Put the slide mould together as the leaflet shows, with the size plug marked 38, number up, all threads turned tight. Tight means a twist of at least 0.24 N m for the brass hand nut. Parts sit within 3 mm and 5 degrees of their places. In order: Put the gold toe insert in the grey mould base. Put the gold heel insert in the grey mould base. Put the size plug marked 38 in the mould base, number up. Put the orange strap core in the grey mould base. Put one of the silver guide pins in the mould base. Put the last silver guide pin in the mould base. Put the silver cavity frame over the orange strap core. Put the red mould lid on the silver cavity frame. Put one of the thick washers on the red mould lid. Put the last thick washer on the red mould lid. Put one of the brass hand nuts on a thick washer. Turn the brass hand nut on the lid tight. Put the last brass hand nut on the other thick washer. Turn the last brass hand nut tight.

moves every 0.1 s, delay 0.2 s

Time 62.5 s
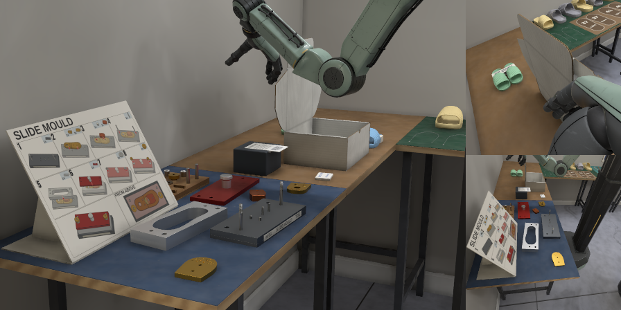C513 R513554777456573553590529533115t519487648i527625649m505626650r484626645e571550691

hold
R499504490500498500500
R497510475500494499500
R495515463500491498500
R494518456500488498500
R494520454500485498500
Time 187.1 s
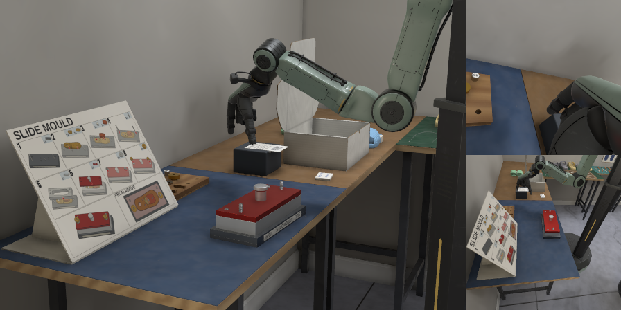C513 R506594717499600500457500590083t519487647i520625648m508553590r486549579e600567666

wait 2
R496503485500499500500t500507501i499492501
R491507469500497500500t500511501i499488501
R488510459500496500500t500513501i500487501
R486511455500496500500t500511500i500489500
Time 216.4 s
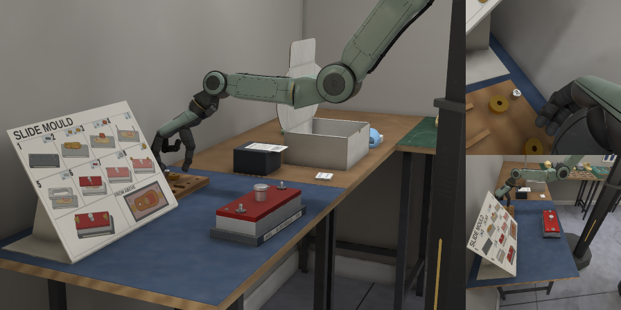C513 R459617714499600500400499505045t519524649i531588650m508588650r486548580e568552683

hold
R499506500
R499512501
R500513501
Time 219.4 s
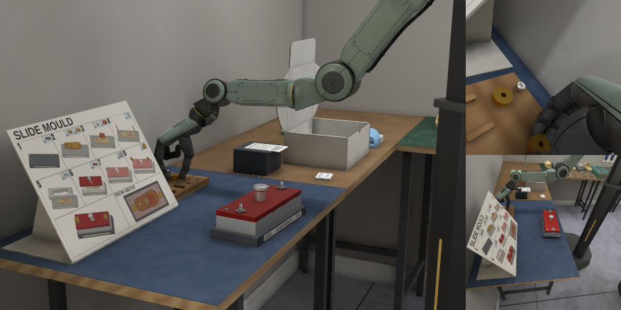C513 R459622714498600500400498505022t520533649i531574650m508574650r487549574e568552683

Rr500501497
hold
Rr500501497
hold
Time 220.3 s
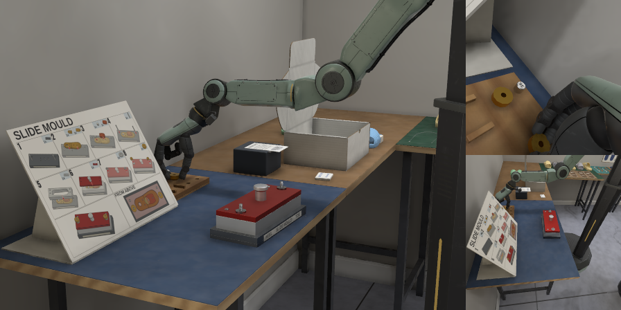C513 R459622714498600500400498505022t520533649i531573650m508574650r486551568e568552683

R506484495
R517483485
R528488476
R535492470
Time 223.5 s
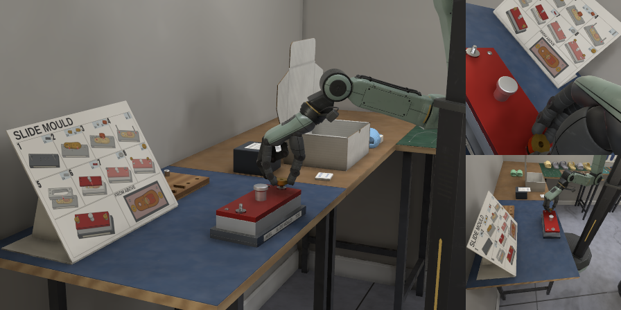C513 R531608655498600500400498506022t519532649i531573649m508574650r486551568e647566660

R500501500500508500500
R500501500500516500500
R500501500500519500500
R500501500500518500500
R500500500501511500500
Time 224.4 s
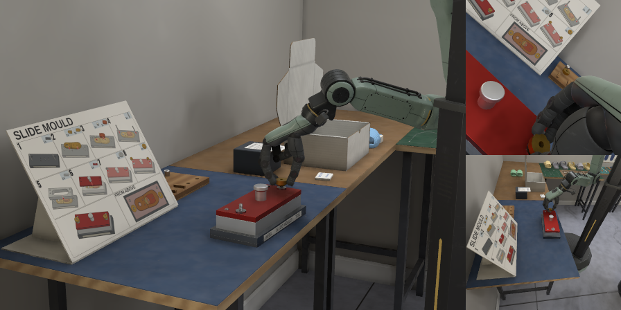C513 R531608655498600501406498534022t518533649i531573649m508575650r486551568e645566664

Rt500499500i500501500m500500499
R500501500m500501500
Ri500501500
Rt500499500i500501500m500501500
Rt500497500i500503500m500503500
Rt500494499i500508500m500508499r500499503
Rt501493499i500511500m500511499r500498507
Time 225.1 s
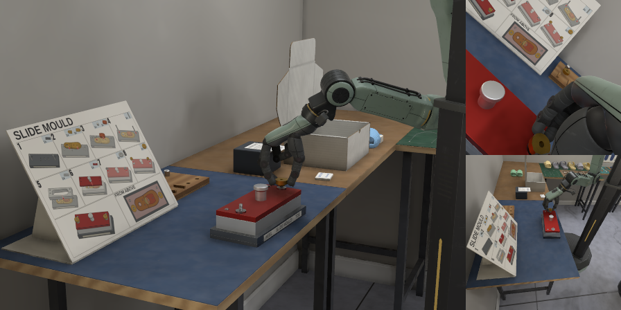C513 R531608655498600501406498534028t518530649i531575650m508577650r486551568e645566664

Rt501496500i500509500m500508500r500497508
Rt501499500i500505500r500498507
Rr500499505
hold
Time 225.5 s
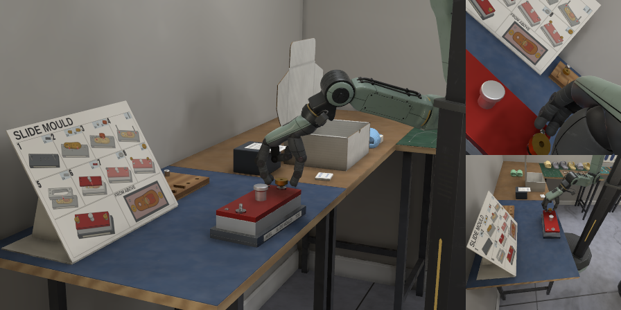C513 R531608655498600501406498534044t519524649i531586650m508588650r487549575e645566664

Rr500500502
hold
R499500500500495501500
R498500500500490502500
R498500501500487502500
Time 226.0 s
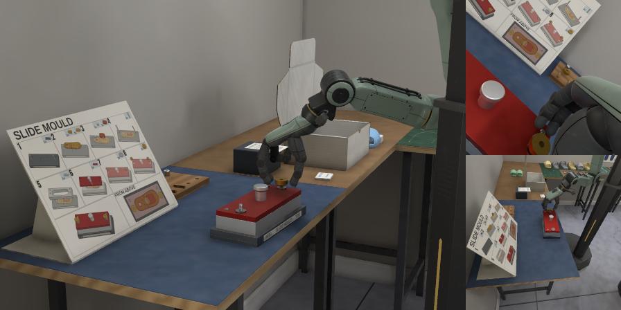C513 R531608654498600501406498533044t519524648i531587650m508588650r487548579e646566664

R498499501500485502500
R498499500500487503500i500501500
R497499499500490502500
R492500493500494501500
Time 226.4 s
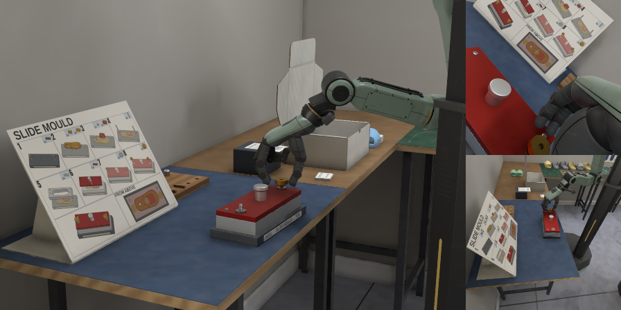C513 R530608655495600501401495513044t519524648i531587650m508588650r487548580e648566661

R485500487
R479500490t501503500
R476500498t500506500
R478500509t499509500
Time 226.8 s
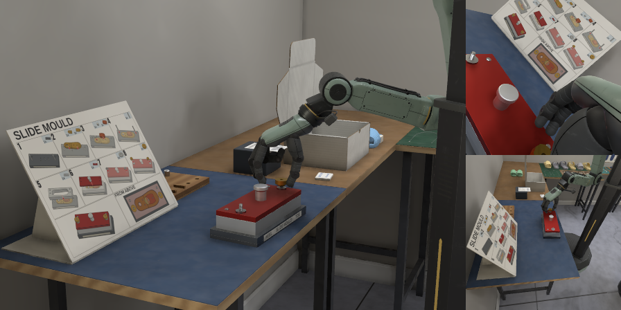C513 R526608651493600500400493505050t520519649i531588650m508588650r487548580e643567662

R485500519t496509499
R499500523t493506499
R513501521t492501499
R522502511t495497500
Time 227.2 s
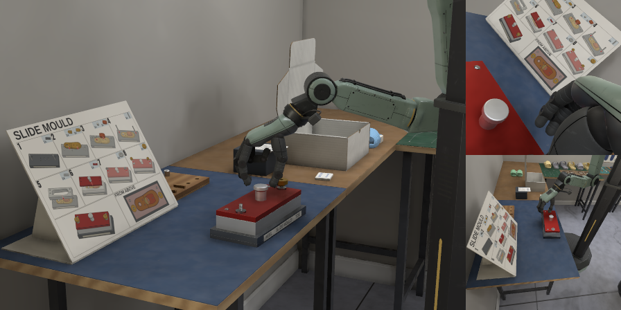C513 R517608655493600500400493506039t523530648i531588650m508588650r487548580e637568659

R524502500t497493501
R519502490t501490502
R512501483t504491502
R501501479t508494501
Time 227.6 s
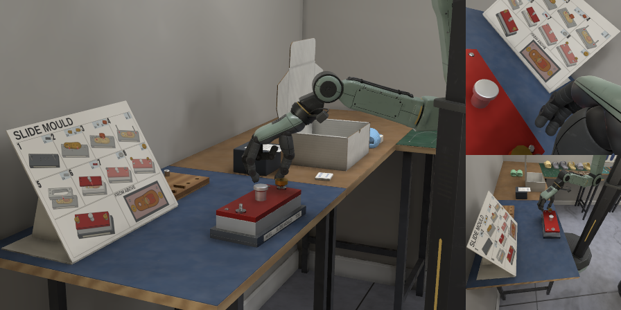C513 R525608659493600500400493505037t514532647i531588650m508588650r487548580e644567659

R491501480t510499501
R482501487t510504500
R477500497t507508500
R479500509t503510499
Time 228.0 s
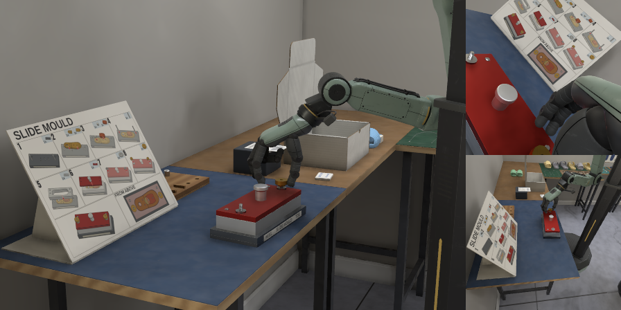C513 R526608651493600501400493505053t519516649i531588650m508588650r487548580e643567662

R486500519t498510499
R499500522t495508499
R512501521t493502500
R521502512t492497500
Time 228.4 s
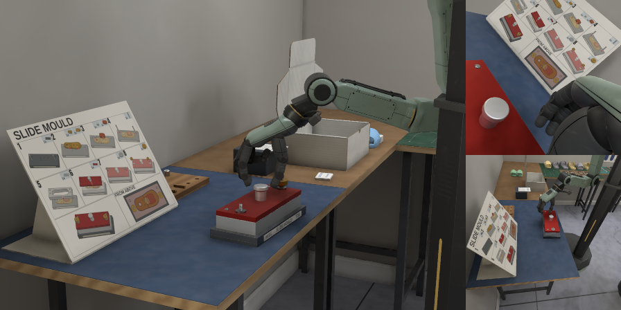C513 R518608654493600500400493506042t528526648i531588650m508588650r487548580e637568660

R524502501t493492501
R521503490t496487502
R515503482t501485502
R503502478t507487502
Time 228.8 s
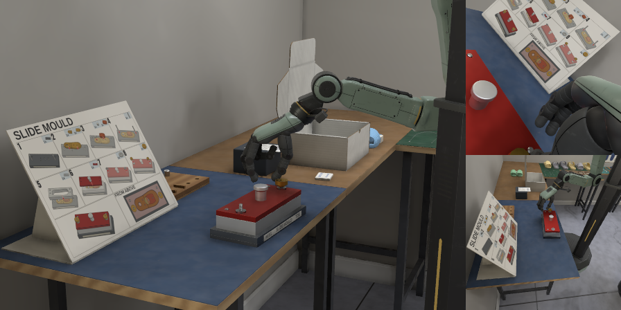C513 R525608659493600500400493506034t514535646i531588650m508588650r487548580e645566659

R491501479t510495501
R482501487t510501501
R478500497t507506500
R479500509t503509500
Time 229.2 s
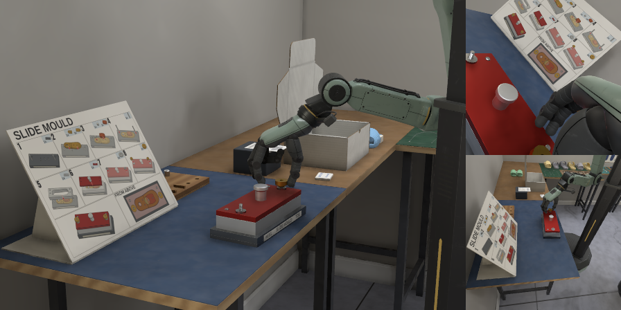C513 R525609651493600501400493505054t518515649i531588650m508588650r487548580e643567662

R486500519t499509500
R499500523t495508500
R512501521t492503500
R521502512t490497500
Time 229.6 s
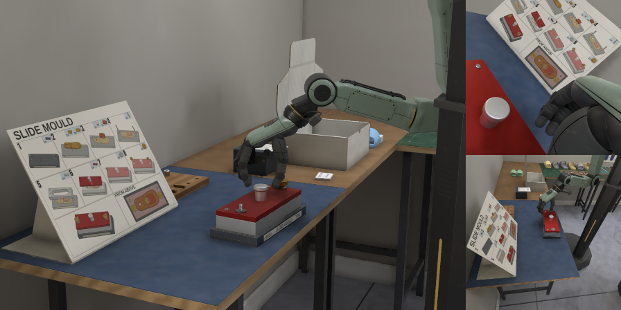C513 R518608655493600500400493506042t529527649i531588650m508588650r487548580e637568659

R525503502t491491500
R522503490t495486501
R515503481t500484502
R502502478t506488502
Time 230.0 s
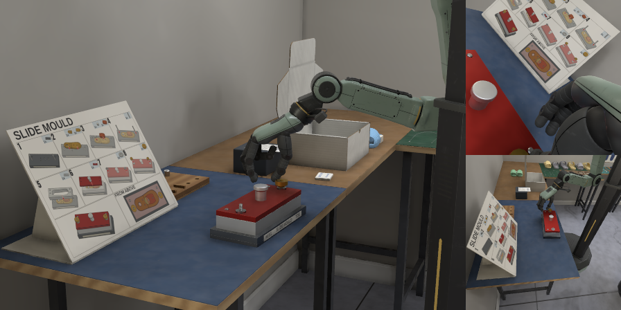C513 R525608659493600500400493506035t514534647i531588650m508588650r487548580e646566659

R492501480t509496501
R492501488t509502501
Rt506506500
Rt503506500
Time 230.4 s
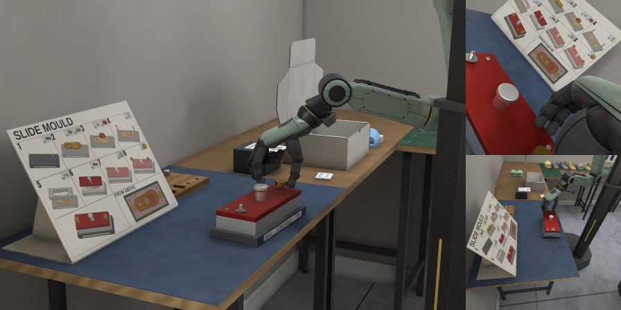C513 R526609651493600500400493505053t518516649i531588650m508588650r487548580e645567662

R500499500t502506500
R498499500t500506500
R489500500t499506499
R481500502
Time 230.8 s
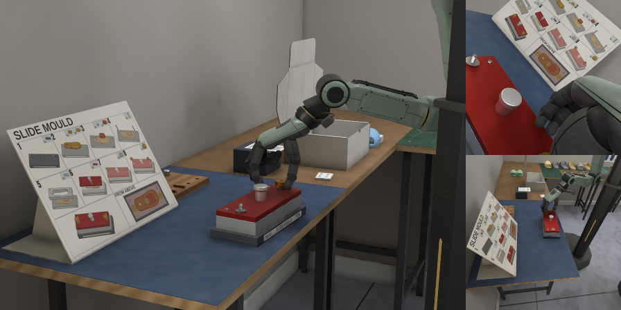C513 R526609651493600500400493506048t523521649i531588650m508588650r487548580e644567662

R481500510t497505499
R486500519t495504500
R500501522t494502500
R513501520t493498500
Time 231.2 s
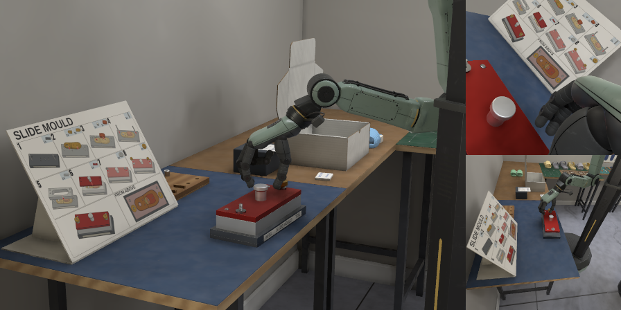C513 R519609652493600500400493506043t525526648i531588650m508588650r487548580e638568661

R521501511t496495500
R524502500t497491501
R520502489t500489502
R513502482t503489502
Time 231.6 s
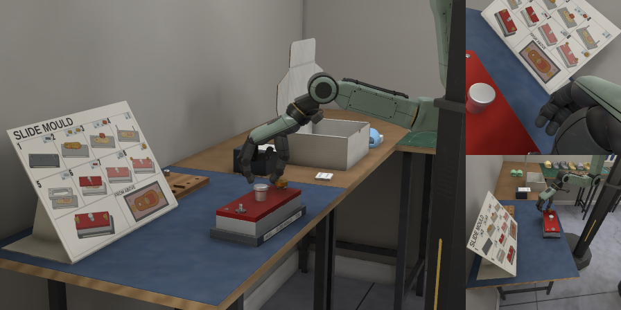C513 R523609660493600500400493506036t515533647i531588650m508588650r487548580e644567659

R502501479t507493501
R491501480t509499500
R482500488t509503500
R478500497t506508500
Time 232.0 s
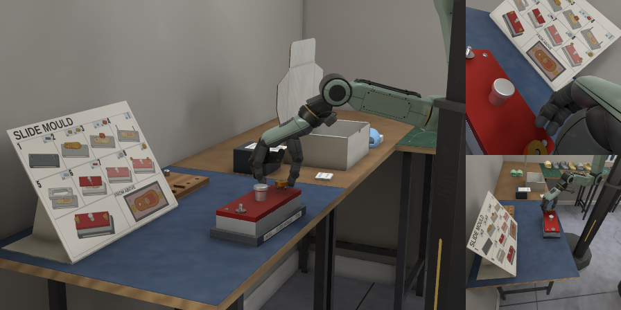C513 R527609654493600501400493506051t513518649i531588650m508588650r487548580e647566661

R479500509t503510500
R485500519t499511499
R499500522t495509499
R513501521t492503499
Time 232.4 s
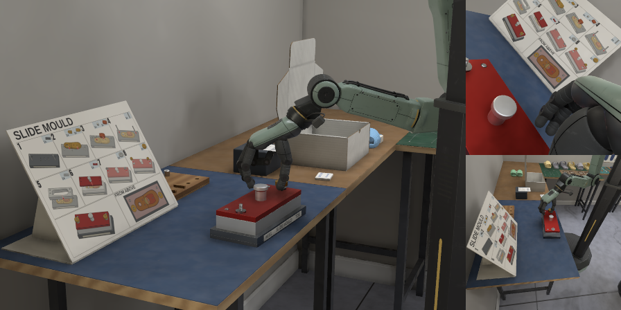C513 R519609652493600500400493506050t527519649i531588650m508588650r487548580e638568661

R522501512t491498500
R524502501t492492501
R521503490t496488502
R514503482t501485503
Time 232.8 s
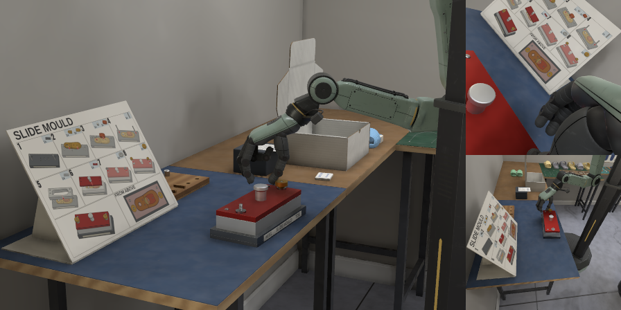C513 R523609660493600500400493506032t518537646i531588650m508588650r487548580e643567659

R502502478t506487502
R491501479t510494502
R482500486t512501501
R478500497t508507500
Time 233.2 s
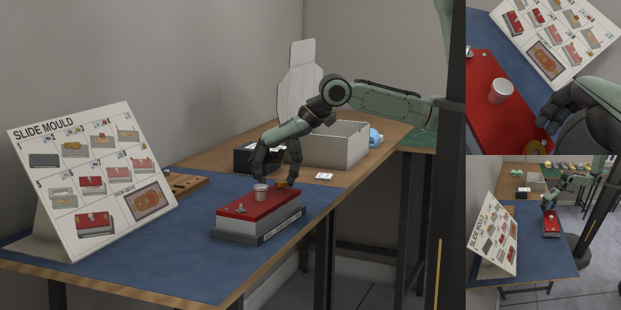C513 R527609653493600500400493505053t513516649i531588650m508588650r487548580e645566661

R480500509500500500500t503510499
R485499519t499511499
R493500523t495508499
R501501524t492503500
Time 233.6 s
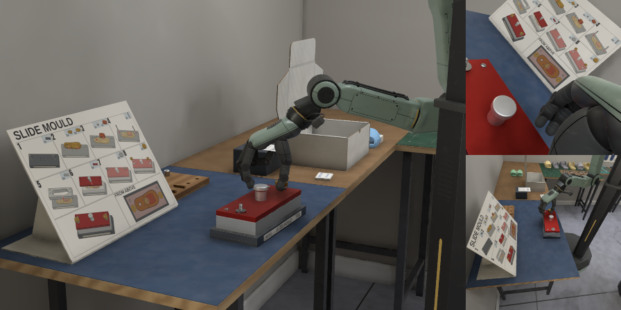C513 R519609652493600500400493506048t529521649i531588650m508588650r487548580e637568660

R512501518t492500500
R520500510t496498500
R520500502501496500500t498498500
R517500497501492499500t500497500
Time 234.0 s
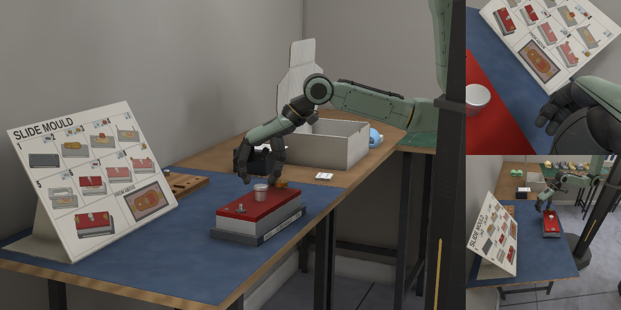C513 R520609661493600500400493506041t520527648i531588650m508588650r487548580e641567658

R512500494500488499500
R508501493500485498500
R505501492500484498500
R505500491500484498500
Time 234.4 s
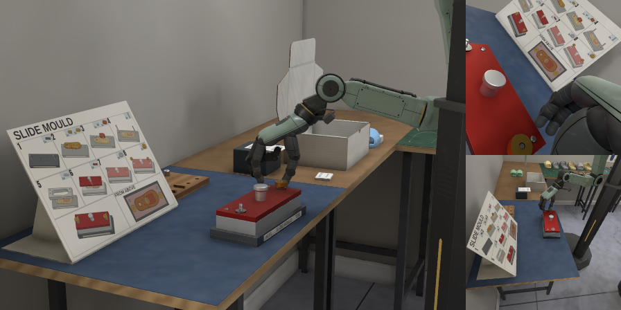C513 R527609660494600500401494491044t519525648i531588650m508588650r487548580e644567656

R505500492500484498500
R505500493500484498500
R505500494500486498500
R503500495500490499500
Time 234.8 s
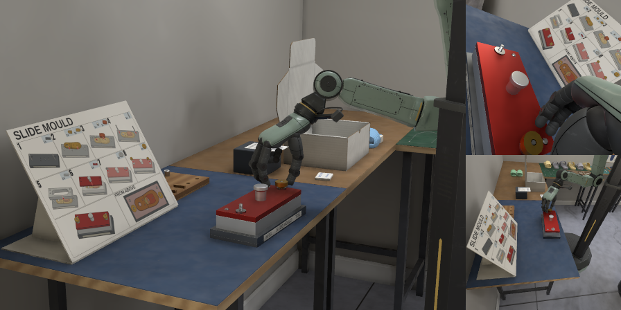C513 R529609656496600500405496470044t519524648i531588650m508588650r487548580e642567656

R501500497499495499500
hold
R500500500500500500500
hold
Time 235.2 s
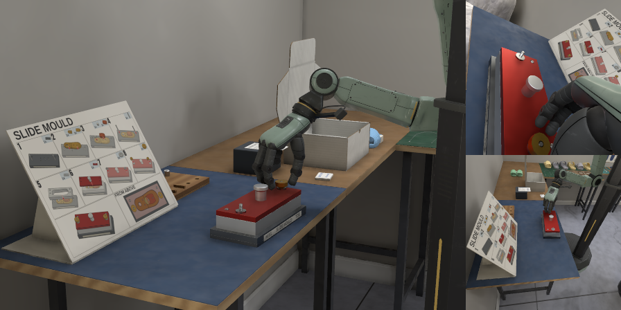C513 R531610654498600499411498455044t519524648i531588650m508588650r487548580e640568655

Rt500501500i500499500m500498500
R501500500t500504500i500496500m500495500
Rm500495500
Rt500504500i500496500m500495500
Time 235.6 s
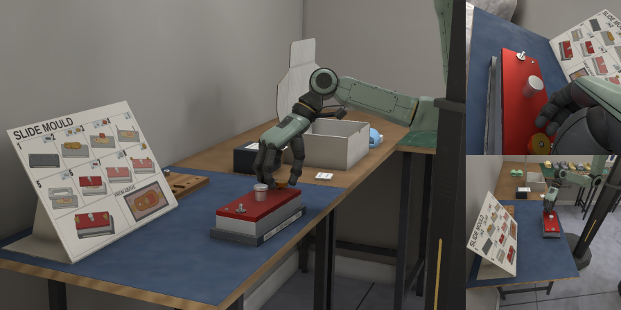C513 R531610654498600499411498455043t519525648i531587650m508587650r487548580e640568655

Rt500503500i500496500m500495500
Rt500503500i500496500m500495500
Rt500503500i500496500m500495500
Rt500503500i500496500m500495500
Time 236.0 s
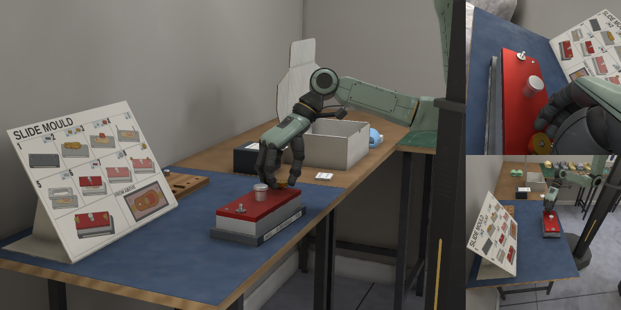C513 R531610654498600499411498455032t520529648i531582650m508580650r487548580e640568655

Rt500503500i500496500m500499500
Rt499500500i500496500
Rt500499500i500496500
Ri500496500
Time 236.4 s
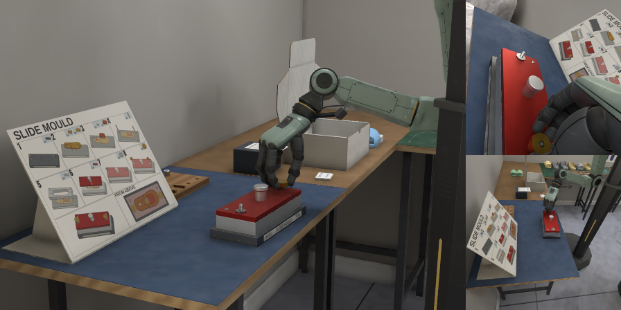C513 R531610654498600499411498455026t520532649i531576650m508577650r487548580e640568655

Ri500498500
Rt501512498i499496499m500494498r500501499
Rt502521495i498492497m499489496r500500496
Rt501519495m499490496
Rt502520494i498491497m499489496r500500496
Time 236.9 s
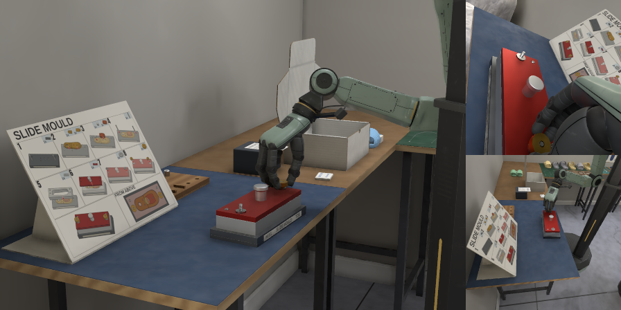C513 R531610654498600499411498455022t520534648i531574650m508576650r486549578e640568655

Rr500500497
Rr500500497
Rt502521493i498490496m500489495r500501497
Rt502524492i498488496m500487494r500501497
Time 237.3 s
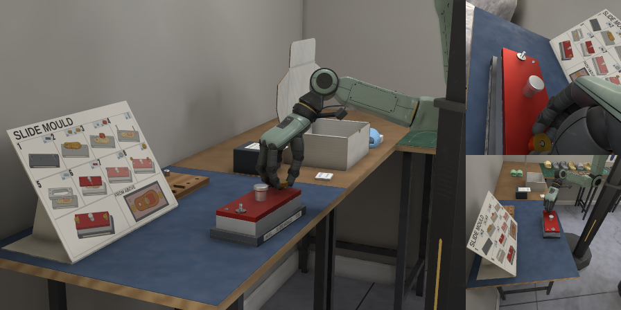C513 R531610654498600499411498455021t520534648i531573649m507576650r487548573e640568655

Rt502527491i498487496m500486494r500501497
Rt502529490i498487495r500501497
hold
Rm499486494r500501498
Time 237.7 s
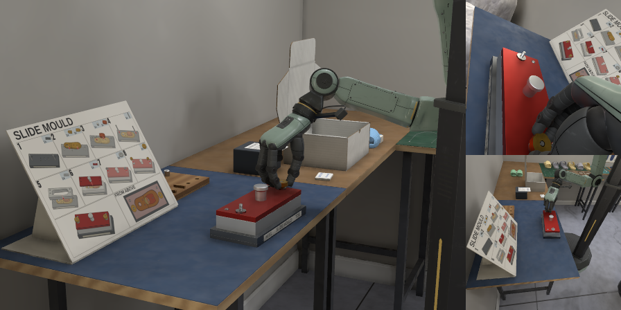C513 R531610654498600499411498455021t520534648i531573649m508576650r486550569e640568655

hold
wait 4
R500500501500501500500
R499500501500508500500
R499499501500515500500
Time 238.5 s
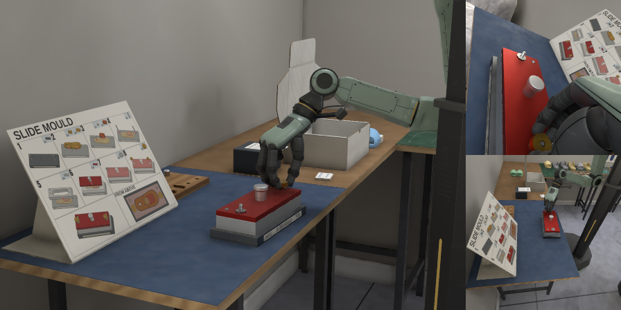C513 R531610654498600499410498456020t519535648i531573649m507576650r486551568e640567655

R500499500500518500500
R499500501500519500500
R499499501500520500500t505525492i498489497m501487495r500501500
R499499501501518501500t505520494i498491497m501490496r500501499
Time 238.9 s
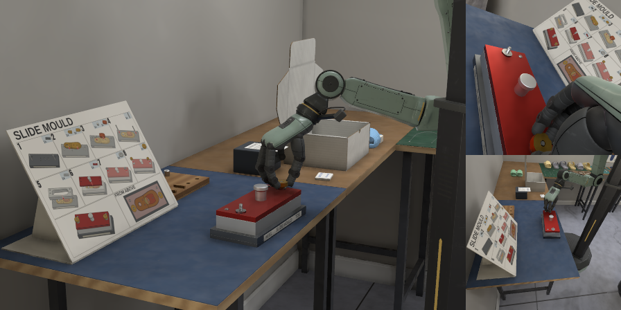C513 R531610654499600499403499476020t517535648i531573649m507576649r486551568e644567656

R499499501501511501500t506523493i498490497m500488495
Rt507527491i497489496m499486494
R500499502500501500500t508528490i497488495m499485493
Rt509528490r500500501
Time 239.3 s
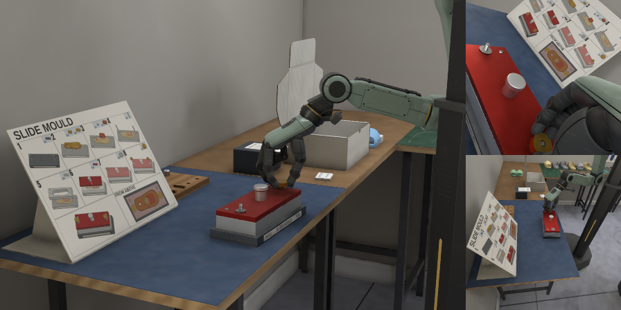C513 R531610654498600500400498496020t515535648i532572649m508576650r486552567e647566659

R499499502500502500500
R499499502500509500500i497488496
R500499502500516500500
R500499502500519500500t510528491
R499499502500520500500
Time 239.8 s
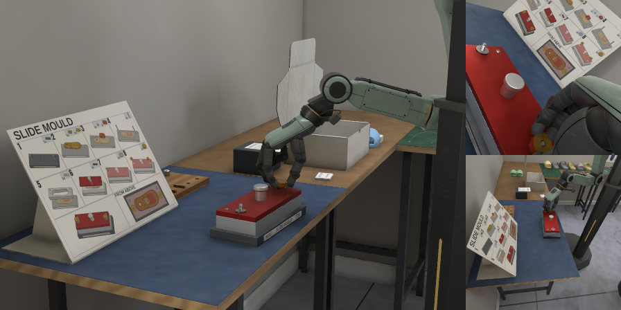C513 R531610654498600500400498505019t515535648i532572649m508576649r486552568e648566661

R500499502501520500500
R500499502501519500500t512528490
R500499502500512500500
hold
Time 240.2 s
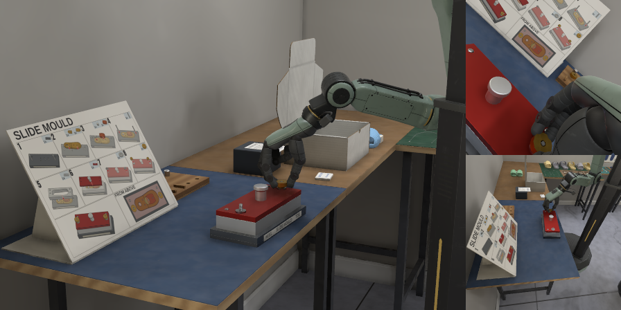C513 R531610654498600501405498532019t514536648i532572649m508576649r486552568e646566665

Rt514529490i496488495
hold
R500500502500503499500
R500500503500510499500
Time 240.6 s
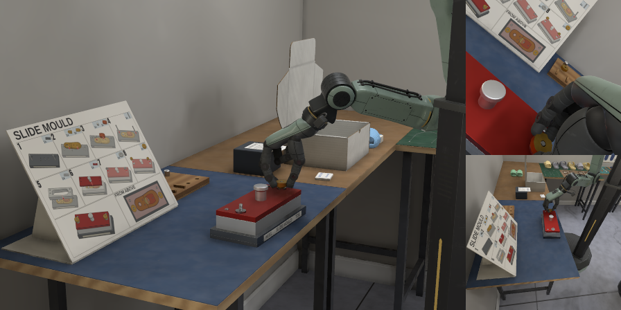C513 R531610654498600500408498538019t514535648i532572649m508576649r486552568e645566665

R501500503501517499500t515529489
R501500502501520500500
R501500503500520500500
R501500503500521499500t516529489m499484493
